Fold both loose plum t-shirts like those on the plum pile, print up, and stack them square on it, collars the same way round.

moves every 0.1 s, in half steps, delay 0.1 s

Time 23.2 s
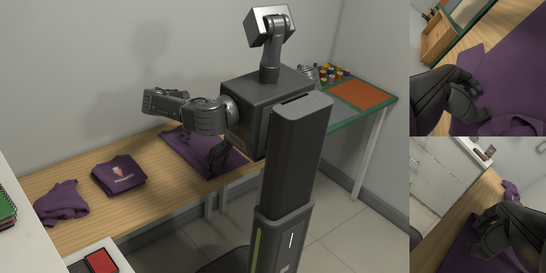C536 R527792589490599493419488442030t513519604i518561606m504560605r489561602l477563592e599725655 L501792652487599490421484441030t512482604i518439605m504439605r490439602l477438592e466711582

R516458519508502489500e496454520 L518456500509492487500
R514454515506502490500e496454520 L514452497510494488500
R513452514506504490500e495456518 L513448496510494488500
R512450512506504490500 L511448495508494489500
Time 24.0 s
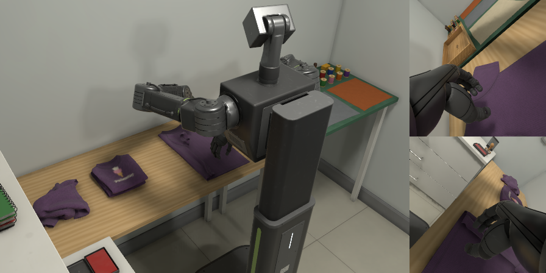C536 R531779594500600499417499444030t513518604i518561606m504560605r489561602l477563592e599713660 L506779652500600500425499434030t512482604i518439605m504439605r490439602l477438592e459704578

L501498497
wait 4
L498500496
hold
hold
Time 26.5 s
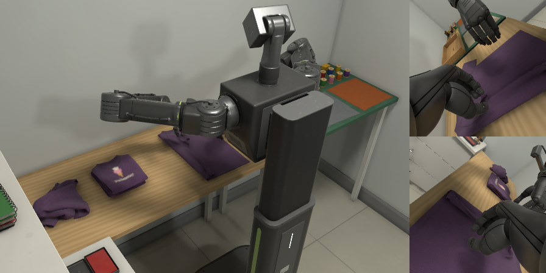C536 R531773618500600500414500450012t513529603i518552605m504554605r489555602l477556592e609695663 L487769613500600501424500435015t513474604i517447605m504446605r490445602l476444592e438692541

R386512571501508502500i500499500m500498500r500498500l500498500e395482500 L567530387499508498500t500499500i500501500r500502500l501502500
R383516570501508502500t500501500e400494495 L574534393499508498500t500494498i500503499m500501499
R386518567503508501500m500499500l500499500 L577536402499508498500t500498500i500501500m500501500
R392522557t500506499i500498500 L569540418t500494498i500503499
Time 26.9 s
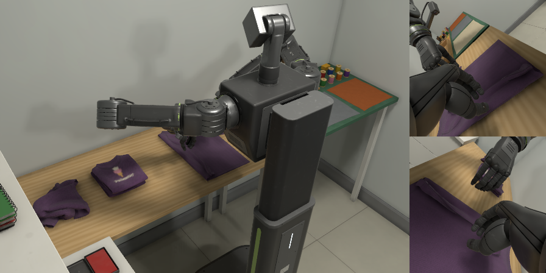C536 R515775629501600500412500453014t513526605i518552605m504552605r489553602l477554592e594692663 L496774596499600501421500439013t513473604i517448605m504447605r490447602l477446592e437694532

R398528545501504502500t500501500i500499500 L561542434500504500500t501488496i500506498m500503499
R401538530 L552546448t500502500i500499500m500501500
R403550516i500501500 L547552455500502500500t500505502i500498501
R414558506501502502500t500498500 L540554463m500499501
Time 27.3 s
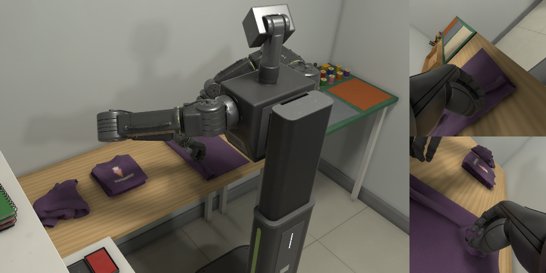C536 R498779638501600500410501455010t513529604i518551605m504552605r489553602l477554592e581699661 L506781585499600500420500441001t513465602i517452604m504450604r490448602l477446592e438703528

R433562499t500499500 L537554471
R469560504 L539550488
R500554509e492542484 L544546503
R514540511e505526493 L536532509
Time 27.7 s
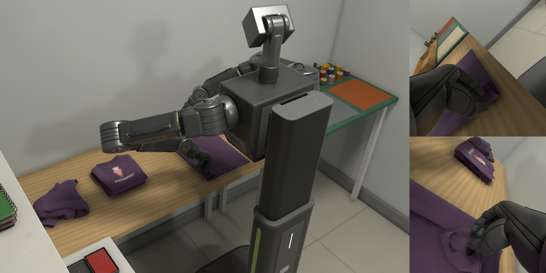C536 R486787639501600499410500456012t512527604i518552605m504552605r489553602l477554592e571709655 L511788580500600500419500441011t513473605i517449605m504449605r490448602l477446592e440712527

hold
R508510503
hold
hold
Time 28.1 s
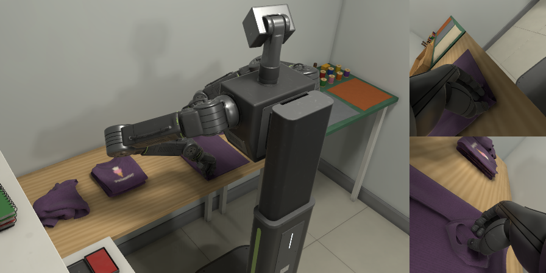C536 R487793640500600500410500456012t512527604i518552605m504552605r489553602l477554592e571712655 L516793581499600500419500441012t513473605i517449605m504449605r490448602l477446592e442717530

hold
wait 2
R504498500 L503500501
R504496500
hold
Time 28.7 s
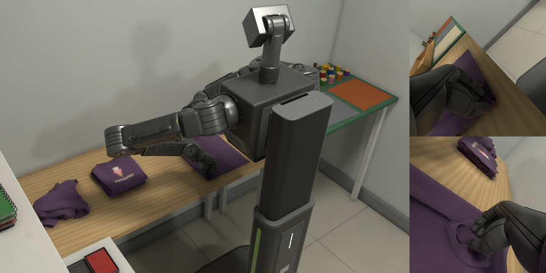C536 R487793640500600500410500456012t512527604i518552605m504552605r489553602l477554592e571712655 L516793581500600500419500441012t513473605i517449605m504449605r490448602l477446592e442717530

hold
hold
R516500506 L508498503
R528500513 L512498505499500498500
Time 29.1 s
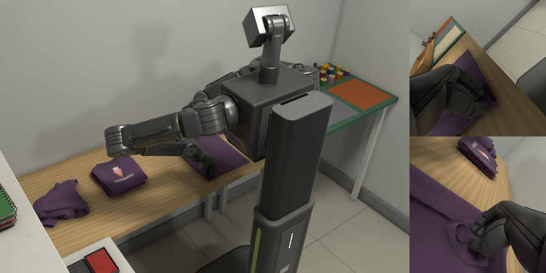C536 R488793640500600500410500456012t512527604i518552605m504552605r489553602l477554592e572712655 L516793581500600500419500441012t513473605i517449605m504449605r490448602l477446592e442717530

R541502520501498502500 L516500510
R547502524 L519500511
R550500529 L522500514
R552500528500500500500 L525500515
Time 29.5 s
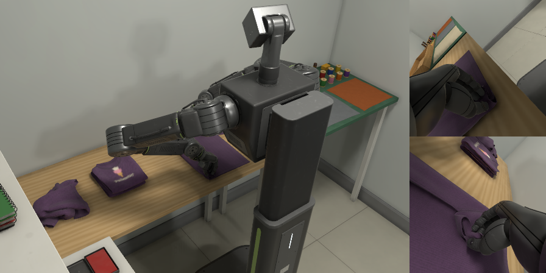C536 R494794644500600500410500456012t512527604i518552605m504552605r489553602l477554592e577712657 L518793583500600500419500441012t513473605i517449605m504449605r490448602l477446592e443718532

R551498531 L527500518
R553500532e546496511 L529500519
R554500534 L532500520
R554500534t500499500m500501500 L535498521t500501500i500499500m500499500l500499500
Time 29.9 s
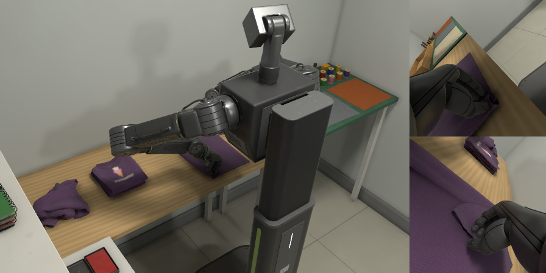C536 R501794649500600500410500456012t512527604i518552605m504552605r489553602l477554592e584712659 L522794586500600500419500441012t513473605i517449605m504449605r490448602l477446592e444721536

R554498534500502500500 L536498525
R552494535t500498500i500502500m500502500r500502500l500502500 L539494525t500502500i500498500m500498500r500498500l500498500
R551484535500506500500 L543486528i500498500m500498500
R548472534500508500500t500497500i500503500m500502500r500503500l500503500 L546474531t500502500i500498500m500498500r500497500l500498500
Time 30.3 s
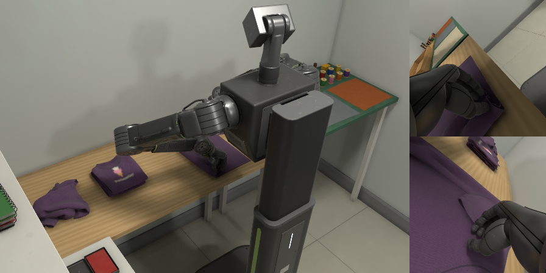C536 R510793654499600501410500456014t512526604i518553605m504553605r489553602l477555592e592712660 L528793590500600500419500441014t513474605i517447605m504447605r490447602l477445592e447724541

R548464534500510500500m500502500 L552464533t500502500i500497500m500497500l500498500e523506560
R545460534499510498500t500497500i500502500m500503500r500502500l500503500e546468509 L554460534t500502500r500498500
R543466534499510498500i500502500r500502500e543472506 L555466535t500503500i500497500m500497500r500498500l500498500
R543476534499510498500t500498500i500503500m500502500r500502500l500503500e539480503 L554476534r500498500l500498500
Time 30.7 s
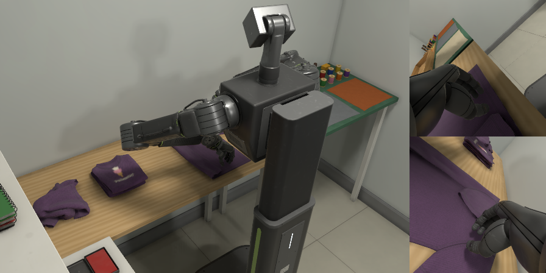C536 R517788660499600501408500461020t512523604i518555605m504556605r489556602l477558592e601708661 L536788595500600500419500441019t512476605i518444605m504444605r490444602l477443592e451726549

R541486534500510500500i500502500r500502500e538490499 L554486534
R540494532500508500500t500498500i500502500m500502500r500502500e537494498 L553494532t500501500i500499500m500499500r500498500l500498500
R540498532500508500500 L552498530t500501500r500499500
R537502531500508500500t501498500i500501500m500502500l500501500 L550502529i500499500m500499500r500499500
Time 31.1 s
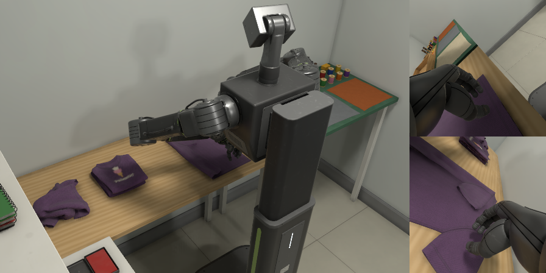C536 R523786665500600500406500466024t512521604i518558605m504558605r489558602l477560592e607706662 L544786600500600499419500441023t512478605i518443605m504443605r490442602l477441592e456728558

R535504530500508500500i500501500r500501500 L548504530t500501500
R534506528500508500500t500498500i500501500m500501500r500501500l500502500 L547506528t500501500i500499500m500499500r500499500l500499500
R531506527500506500500t500499500 L544508525
R529508524500506500500 L540508523
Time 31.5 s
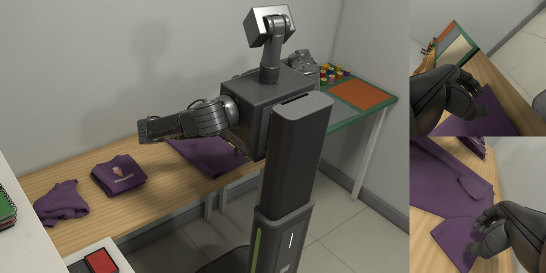C536 R529787670499600500405499470027t513520604i518559605m503559605r489560602l476561592e612706661 L552787605500600499419500441025t512479605i518442605m504442605r490441602l477440592e463731565

R521506516 L529506515
L517502507
hold
hold
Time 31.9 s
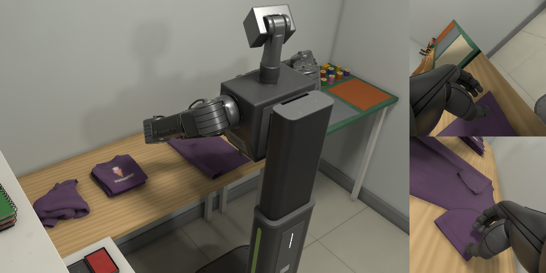C536 R532788673499600500404499472028t513519604i518559605m503559605r489560602l476562592e614707660 L556788608500600500419500441025t512479605i518441605m504441605r490441602l477439592e468733568

hold
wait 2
R498498496 L498498496
hold
hold
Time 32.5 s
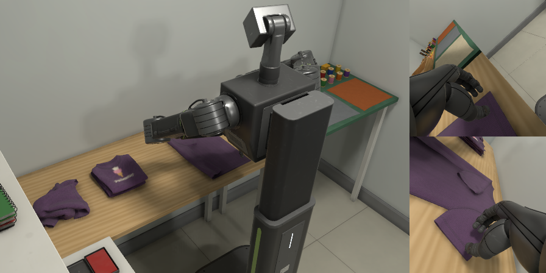C536 R532788673499600500404499472028t513519604i518559605m503559605r489560602l476562592e614707660 L556788608500600500419500441025t512479605i518441605m504441605r490441602l477439592e468733568

R498498496
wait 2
R498508496 L502508499
R498516496 L504518500
R498524496 L506526504
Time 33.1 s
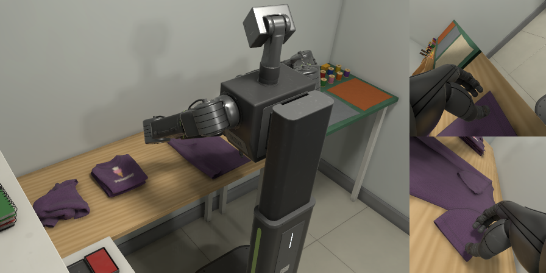C536 R532788673499600500404499472028t513519604i518559605m503559605r489560602l476562592e614707660 L556788608500600500419500441025t512479605i518441605m504441605r490441602l477439592e468733568

R500526496 L506528504501500502500
R500528496 L507530505
R500526496502500499500 L506528504
R499518498 L505520502
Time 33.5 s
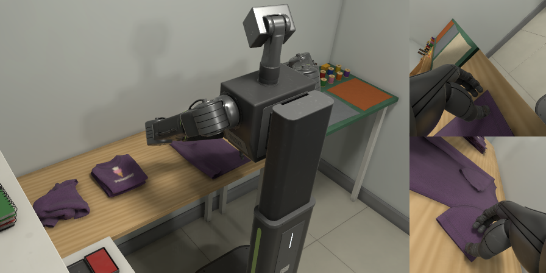C536 R532792673500600500404499472028t513519604i518559605m503559605r489560602l476562592e613710660 L557792609500600500419500441025t512479605i518441605m504441605r490441602l477439592e470735568

hold
hold
hold
hold
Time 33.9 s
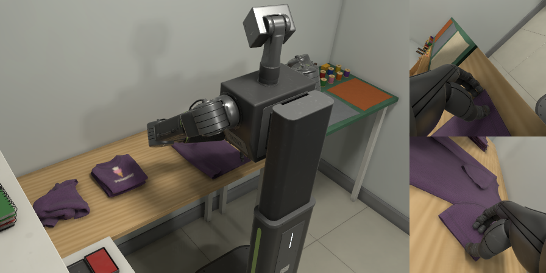C536 R532795673500600500404500472028t513519604i518559605m503559605r489560602l476562592e612711659 L558795610500600500419500441025t512480605i518441605m504441605r490441602l477439592e471737568

R500500496 L499500498
L499502498
R500504496 L499504498
R499504498 L501504497
R499504498 L501504497
R499504498 L499506498
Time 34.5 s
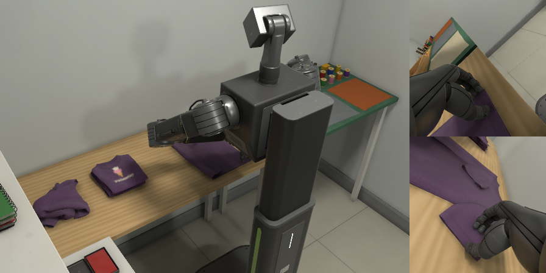C536 R532796673500600500404500472028t513519604i518559605m503559605r489560602l476562592e612712659 L558796610500600500419500441025t512480605i518442605m504441605r490441602l477439592e471737568

L499504498
Ri500501500 Lt501500500
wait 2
Rt500506499i500498500m500499500r500496500l500495500 L498502496t501495499i500502500m500501500r500505500l500505500
R498502496t502520495i500490498m500495499r500495500l500494500 L496504495t502485496i500507498m500504499r500506500l500506500
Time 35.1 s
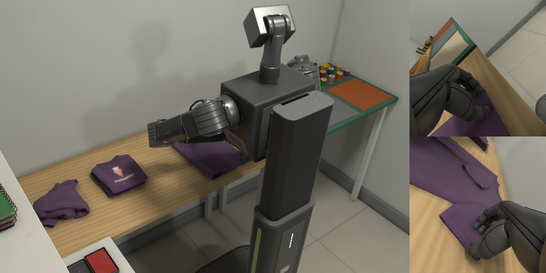C536 R532796673500600501404500472028t513519604i518559605m504559605r489560602l476562592e612712659 L558796610500600500419500441026t512480605i518442605m504442605r490441602l477439592e471737568

R496502497t504533487i499483495m500491497r500495500 L493504495t503473490i500513496m500507497
R496502497t505537480i499479492m500488496r500496500l501496500 L493502495t505464481i499520493m500511496r500503500
R496502497t504526484i499483493m500490496r500496500l501496500 L494500492t504471483i499517494m500510497r500502500l500502500
R496500495t503520488m500493498r500496500l500496500 L494500492t504479487i499515494r500503500l500503500
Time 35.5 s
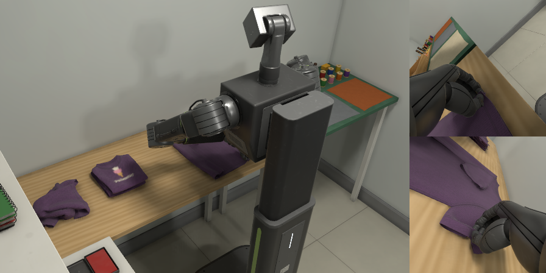C536 R531796673500600500404500472000t514540598i517550603m503551602r489554602l477556592e611712659 L557796609500600500419500441000t514460598i517450603m504448603r490447602l477445592e471737568

R494500496t504520488i501482493m500494499r500496500l500496500 L494502492i500517493m500507498r500503500l500503500
R494502496t504521487i502481493m501494499r500496500l500496500 L492502493t504480488i500518493m501508498r500504500l500504500
R494502496t504522486i500480492m501493498r500496500l500496500 L492504493t505479486i500520492m501508497r500504500l500504500
R496504495t501521487i494482493m501494498r500496500l500496500 L492504493m501509497
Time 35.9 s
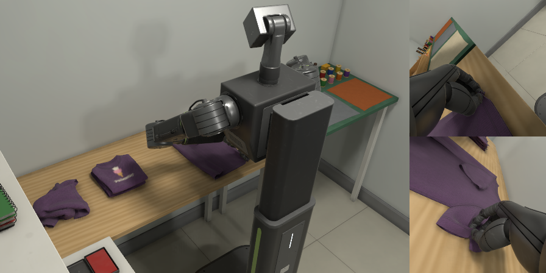C536 R530796673500600500404500472000t517542599i523549604m504546602r489549602l477550592e611712659 L556796608500600500419500441000t512457598i515449604m503451603r490451602l477449592e470737567

R496504495t501523485i493481492m500493498r500497500l500497500 L492504493t505478485i501522491r500503500l500503500
R494504496t502523484i495480491r500497500l500497500 L492504493m500510496
R494504496t503524483i496478490m500492497r500497500 L490504494t503477485r500502500l500502500
R494504496l500498500 L490504494t504476484i496521490m500510496r500502500l500502500
